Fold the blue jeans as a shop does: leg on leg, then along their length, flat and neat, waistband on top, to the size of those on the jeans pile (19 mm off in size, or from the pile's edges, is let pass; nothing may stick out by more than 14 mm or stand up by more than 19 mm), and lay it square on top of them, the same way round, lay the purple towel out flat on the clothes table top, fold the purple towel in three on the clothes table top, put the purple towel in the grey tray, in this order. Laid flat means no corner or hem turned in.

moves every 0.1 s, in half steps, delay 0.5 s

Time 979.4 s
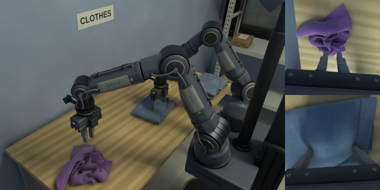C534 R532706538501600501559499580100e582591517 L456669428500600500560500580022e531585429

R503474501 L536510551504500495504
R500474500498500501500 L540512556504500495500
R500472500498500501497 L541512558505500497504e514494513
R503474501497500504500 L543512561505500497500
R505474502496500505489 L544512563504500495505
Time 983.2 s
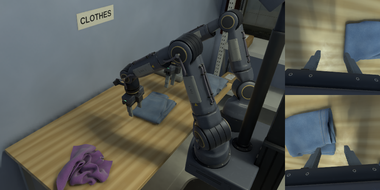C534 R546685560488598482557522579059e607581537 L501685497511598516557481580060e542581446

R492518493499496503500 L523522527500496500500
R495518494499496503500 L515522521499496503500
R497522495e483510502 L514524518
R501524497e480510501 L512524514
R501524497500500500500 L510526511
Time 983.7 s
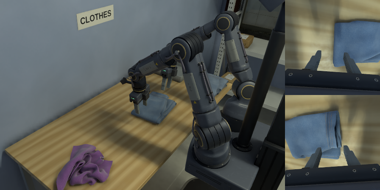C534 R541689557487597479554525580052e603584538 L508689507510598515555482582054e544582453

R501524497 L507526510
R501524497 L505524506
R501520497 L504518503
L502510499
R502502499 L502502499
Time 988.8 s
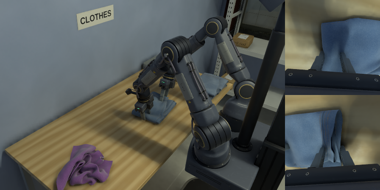C534 R539707555482594471550534579039e594592547 L514708516513597520553476582040e537590465

R497502495491500505500 L505500504510500493500
R499502494490500507497 L505500504511500495497
R498502492490500507500 L505502506512500494500
R498500492488500506497 L505500506513500491497
R497500490486500507500 L505502504515500490500
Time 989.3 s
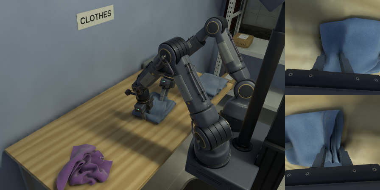C534 R538707554478592466549540577032e595593550 L515708517516596525552471580032e534591463

R496500493490500507497 L505500504512500492497
L504502503507500496500
R500502496498500501497 L504502503504502498497
R500502496498500501500
R500500496498500501497 L502500499500500500497
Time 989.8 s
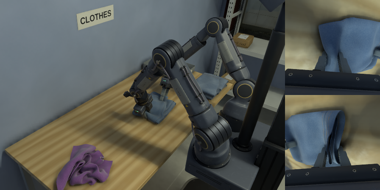C534 R538706554474587458547550573028e598595555 L515707518522591534549459577027e529592458

hold
L502502499500500500497
R501502497
L502502499500500500497
hold
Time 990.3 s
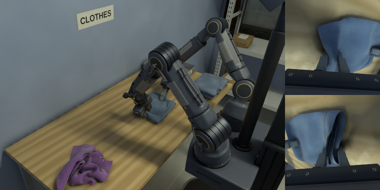C534 R537706553471585455546553571022e599596557 L516707519525589538548454575021e525593454

L502504499500500500497
hold
hold
R501500497502500499497 L501502497498498501497
hold
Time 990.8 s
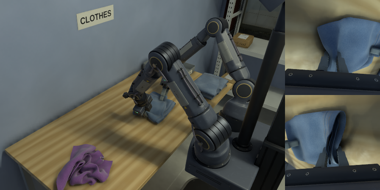C534 R537706553471584455545554571022e599596557 L516707519525589538548454575018e526593454

L502502499499500503497
R501500497
R500500496500500500497 L502502499500500500497
R500498496 L502500499
R501498497498500501497 L502498499500500500497
R501496497 L502494499502500499500
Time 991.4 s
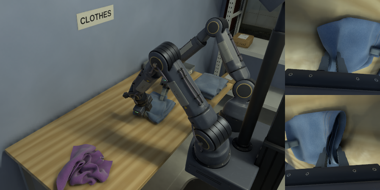C534 R537706553471585455546553572021e599596557 L516706519525589538548454575016e526593454

R501492497496500502497 L502490499505500497500
R501486497495500503500 L500486500507500496497
R501484497493500504497 L500482500509500495500
R501480497494500505500 L502480499508500494500
R501478497494500505497 L502478499510500493500
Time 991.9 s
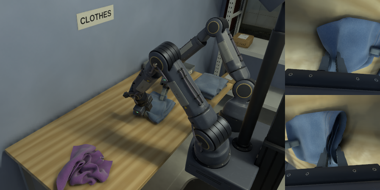C534 R537705553471584455545554571019e599596557 L516706519525589538548454575015e526592454

R501478497492500506500 L503476501512500494497
R499476498490500507497 L502474499512500494500
R500476500490500507500 L500472500512500492500
R501476497491500505500 L501474502512500492500
R501480497491500505500 L502478499510500493500
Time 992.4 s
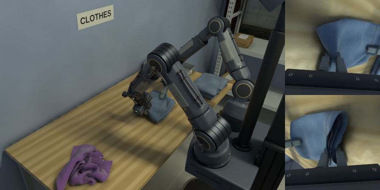C534 R537702553468581451543559568016e601595558 L516702519529585544546447572015e524592450

R501482497492500506500 L502482499508500494500
R500484500494500505500 L502484499509500495500
hold
R502496499
L502498499
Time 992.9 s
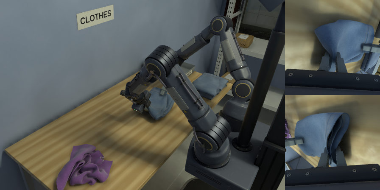C534 R537696552465575444540566563016e605595560 L516696519534578553542437565014e522592443

hold
hold
hold
hold
hold
hold
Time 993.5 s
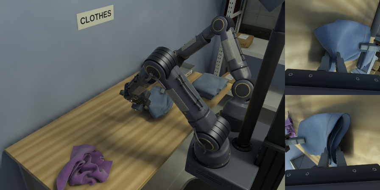C534 R537694552463572441538569561016e607595561 L516693520536574556540433563014e522592440

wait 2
R502496499
R504492498 L504492500
R506484499 L509486500
R512480501 L513482503
R513480503500502500500 L513480504
R514478502 L514478506
R515476503 L516480505
R518476504 L520478508
R519478506 L521476510
R522476507 L523476513
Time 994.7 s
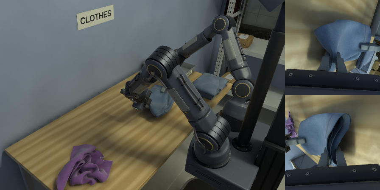C534 R538691552463572442538569561016e608593560 L518691520536574556540433563014e523591440

R523474510 L525478514
R526476511 L528478515
R526478511 L528478515
R529478512 L532478518501502497500
R532478515500502500500 L535478520
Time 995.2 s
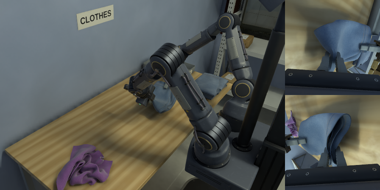C534 R542686554462572442539569560016e613590558 L522686522536575556540433563014e527588439

R536478517 L539478523
R541478522 L543478527
R546478528 L548478532
R550478532 L550478535500502500497
R552478536500502500500 L553478538
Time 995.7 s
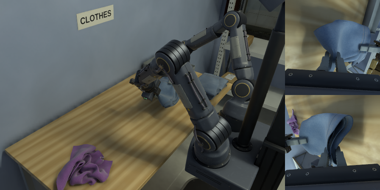C534 R549680557462572442539569561016e619587556 L529680527536574556540433562014e531585440

R556480539 L555480541
R559482540 L558482542
R561484540 L559482544502502499500
R561486540 L560484543
R559488540500502500500 L558488542
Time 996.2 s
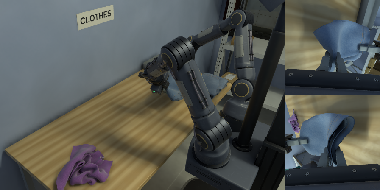C534 R560674564462572442540569560016e627585554 L540675535537574556541433562014e536583443

R559492540 L560492541
R558496538 L556494539
R554498535 L552496536500502500500
R554498535500502500500 L552496536
R553498533 L554498535502502499500
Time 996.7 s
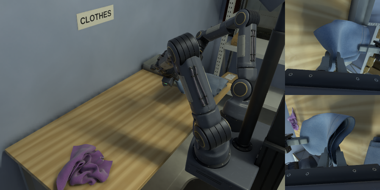C534 R575670576461572443540569560016e633584554 L556671548538574555541433562014e541583451

R552498532 L553498533
R552498532500502500500 L551498534
R552500532 L550498532501502502500
R551500530 L548500532
R549500529 L547500530502502499500
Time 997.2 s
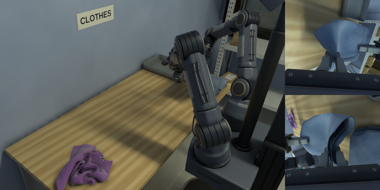C534 R590669587460572443541569559016e635586556 L571670559538575554542433562014e548583461

R546502528e496518522 L544502529
R545502526500502500500 L544502529
R542502525 L541502526
R542502525500502500500 L540502525500502500500
R539504523 L537502524
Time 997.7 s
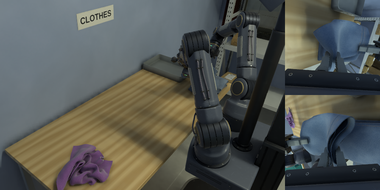C534 R604670596459572444542569559016e637589561 L584670569539575554543433561014e556585470

R538504521 L536502522
R534504518 L534504518
R532504518500502500500 L530504518
R528504515 L527502518502502499500
R525504514 L525502514
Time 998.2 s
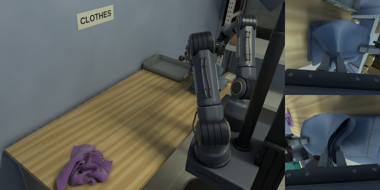C534 R616671604459572444543569558016e637594566 L595672577540575554544433560014e563589478

R514500506 L514500506
R504498500
hold
R501498497
L501498497
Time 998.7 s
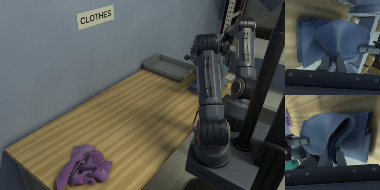C534 R625672610458572445543569557016e639599571 L604673583540575553544433560014e569593484

hold
hold
R500496496
hold
hold
hold
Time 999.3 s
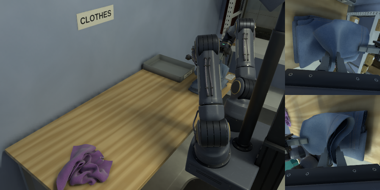C534 R627673612458572445543569558016e639600572 L606674585541574553544433560014e570593485

hold
R500502496 L500504496
R500508496 L500508496
R500512496 L500512496
R499512494 L500514496501500502500e507504505
R499512494 L499514494
R500514496 L501514493
R501514497 L501516493
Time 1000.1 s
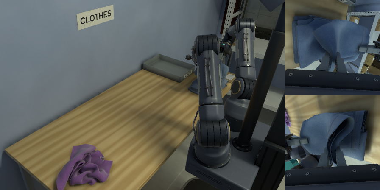C534 R627673611458572445544569558016e639600572 L606674585541574553544433560014e570593485

R501514497 L499518494
R501514497 L497516495
R501516497 L499516494500502500500
R501516497502502499500 L499516494499502503500
R502514499 L497514495
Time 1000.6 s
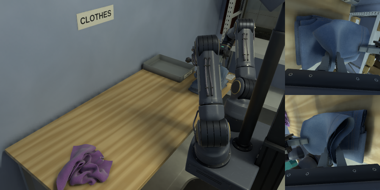C534 R627677611458572445544569558016e639601573 L606678584540575553545433560014e570594486

R504512500504500498500 L499514494499500503500
R504514503504500495500 L496514493496500502500
R503514501504500495500 L498514492493500504500
R503514501504500495500 L497514495494500505500
R504512500507500496500 L500514496494500505500
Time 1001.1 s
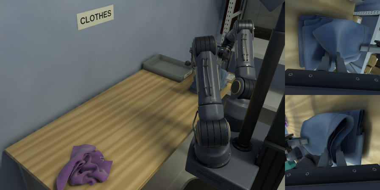C534 R627682611458572445544569558016e639602575 L605683583540575553546434560014e569596487

R502512499507500496500 L500512496492500506500
R502510499506500495500 L497512495492500506500
R502510499506500495500 L498512496492500506500
R502510499508500494500 L498510496490500507500
R501510497508500494500 L500510496491500509500
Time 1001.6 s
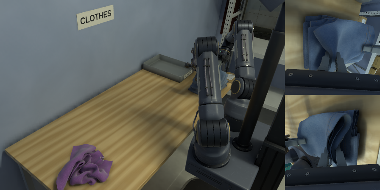C534 R628686612460576448546566560016e639603575 L605688582537579549548438562014e571597489

R501510497506500495500 L500510496493500508500
R501508497506500495500 L501508497492500506500
R500508496504500495500 L501506497494500505500
R498508496505500497500 L501506497496500505500
L501504497496500502500
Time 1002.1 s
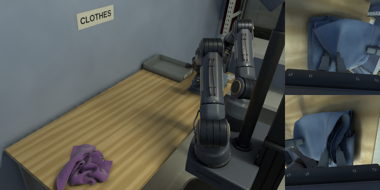C534 R628690613464580453549559564016e638601574 L604691581533584543551446567014e577599491

hold
hold
R498500496500500500504 L501500497500500500504
R500498496502500499510 L499498498498500501510
R501498497508500494500 L498498496494500505500
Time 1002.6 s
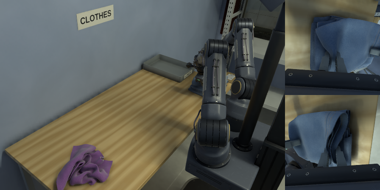C534 R628692613467584457551554567016e637600573 L604693581528589537554454570014e582601492

R502500499514500488516 L497498495489500510517
R504498503516500487500 L498500492486500512500
R504498503518500486506 L496500493484500513505
R506498504516500487500 L495500491486500512500
R505498504515500490506 L495498491489500510507
R505498504512500492500 L495498491490500507500
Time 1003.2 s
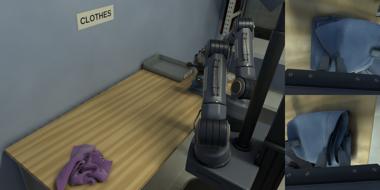C534 R629692613469586460552551568026e637598571 L604693581526590535555456572021e583601492

R505498502510500493506 L495498491492500506506
R504498503508500494500 L495500491492500506500
R504498503508500494506 L496500493494500505506
R505498504506500495500 L496500493495500503500
R505498504506500495506 L495498491495500503507
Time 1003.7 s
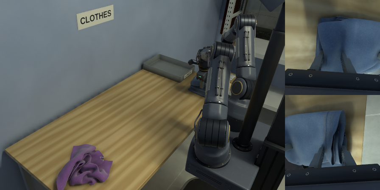C534 R630692614479594473557534574044e636593565 L603693580517596523558472576043e590605494

R505498502506500495500 L495498491496500505500
R505498502505500497506 L497500490497500504506
R505500502505500497500 L497500490496500502500
R505500504 L495498491496500502500
R505498504503500496500 L494498492497500504500
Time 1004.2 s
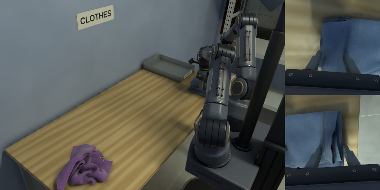C534 R631692616484597480559525577056e636591563 L602693578512598516559480578055e591607495

R506498504503500496500 L496500493
L499500494498500501500
R501496497 L498498496
R499490498 L499492498
R499482498502498499500 L500484496
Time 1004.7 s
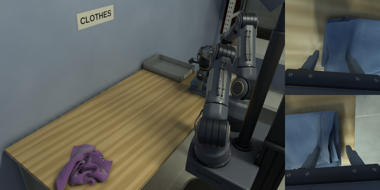C534 R632692617488598484560520578068e635590562 L600693576510599513560484579068e592607496

R502476499 L500476496
R501474497 L500474496502498499500
R502474499 L501472497
R502472499 L500472496
R503468501500498500500 L497470495
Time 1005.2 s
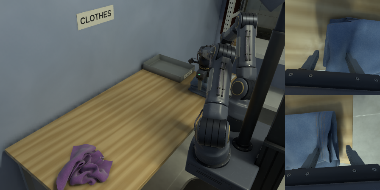C534 R632692618489598485560518578068e635590562 L600693576509599511560486579068e592607495

R503468501 L496470493502498499500
R503470501 L495468491
R506470499 L491470487498500501500
R512470498 L483470480
R517472498 L475470473499500503500
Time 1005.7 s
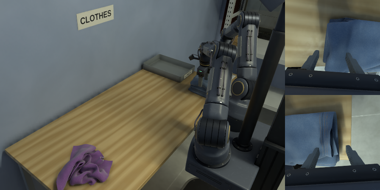C534 R633685618490598486559518578068e636588559 L600687575509599512559485579068e591604493

R523472497 L468470465499500503500
R529472494 L463470458496500502500e492470471
R532474492 L456470453496500502500
R537476492 L451472449
R538476491 L445474445496500502500
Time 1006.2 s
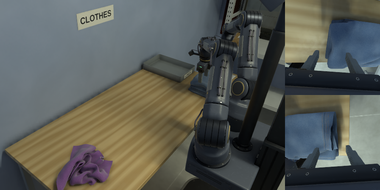C534 R634677619490598486559518579068e638586556 L597679573509599512559485580068e590600490

R538478491 L444478443
R540482491 L444480443
R538484491 L447480444499500503500
R536486491 L448482448497500504500
R536486491 L451484449
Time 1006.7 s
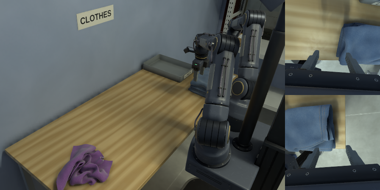C534 R642671618490598485559518579068e641585554 L587671562507599510559488580068e586591480

R532490492 L456486453
R528492493 L462488461498500501500
R517494494 L476494476
L493498490
hold
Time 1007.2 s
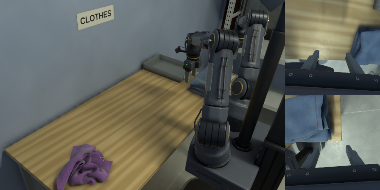C534 R652666617490598485559518579068e643584552 L572666548505599508559490580068e579582469

hold
R495498498503494501500 L510498506500500500497
R489498497503486501497 L519498515502500499494
R487498496503482501500 L524500521
R487500496503482501500 L524502521502500499491
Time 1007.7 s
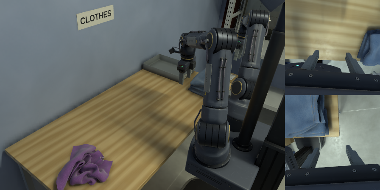C534 R658665616490598486559518579068e644584552 L564664540505600507559491580068e575579463

R485500497503480501500 L528500524
R482500496503478501495 L529500526502500499495
R482502496504476500500 L530502527e519516524
R482502496504474500500 L530504527502500499495e520516526
R482502496505472502500 L532504526e517516525
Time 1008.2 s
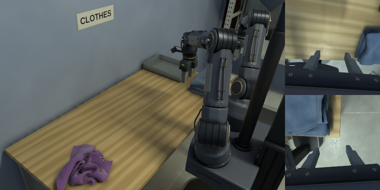C534 R656665616491599486550517585065e644583551 L568664544505600508559491580058e577580465

R480504497505472502494 L533506528502500499495e516516526
R480506497503470501500 L533506530504500498500
R479506498503470501497 L533506528504500498494
R479508498505468502500 L533510528
R482508496505468502497 L530510527503500496494
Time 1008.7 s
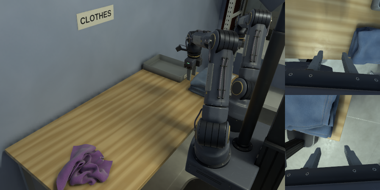C534 R651666615493599488531514594060e645583549 L576665551506599509559490580048e581584471

R480510497505466502500 L531512529
R479510499505466502496 L530512527504500498494
R481512498505466502500 L531512525
R483512498506466499497 L530512523504500498494
R484512499506464499500 L524516521
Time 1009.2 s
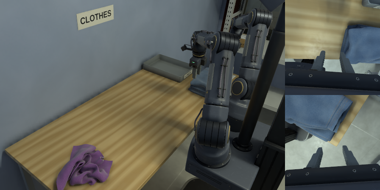C534 R646668615495599490503510599048e645582548 L584667560507599510559488580031e584588478

R482512500505464502497 L522514520504500498494
R482514500505466502500 L523516518
R485514501505466502500 L522516516502500499496
R487512500505466502500 L520516512
R487514500504468500500 L517516511502500499500
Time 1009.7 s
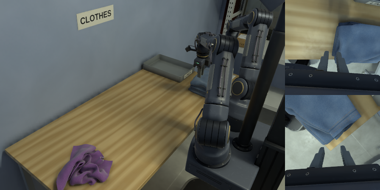C534 R640672615498600494471505596041e645582547 L592671568509599512559485580019e587593484

R488516502504470498500 L517518511
R488518502502472499497 L514520511
R489520501503474501500 L513524507
R491520500504474500500 L510524506
R496520500504478498500 L505524502
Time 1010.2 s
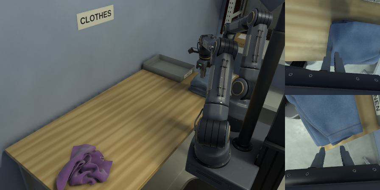C534 R636676616498600497442501581038e644582548 L597676573509599513559484579009e589598488

R497520499502484499500 L502522499
R499518498502490499500e488506511 L502522499
R498518496 L501522497
R498516496500500500500 L498522496
R501516497 L499520498
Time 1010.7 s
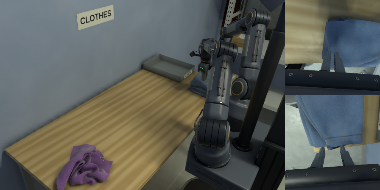C534 R633681617499600500423500564035e643583550 L601682576510599514559483579009e591602492

R502516499 L501518497
R501514497 L501516497
L501510497
hold
R499498498
